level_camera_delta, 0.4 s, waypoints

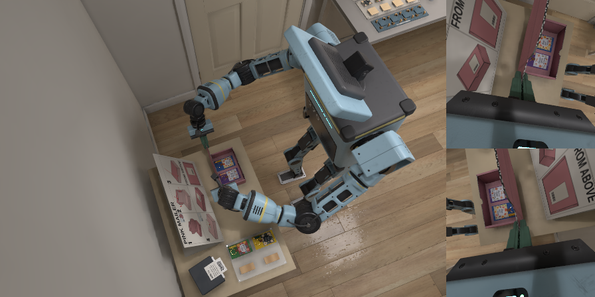R -159 1446 616, 18 86 -48, -94 0 -35, 1. L -83 1446 411, -17 88 45, 93 0 36, 1. Base. Camera 1576, -5 92 38, 100 5 0

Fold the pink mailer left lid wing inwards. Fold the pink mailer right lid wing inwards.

R502500500500510500501 L502500500500490500501 B500499500
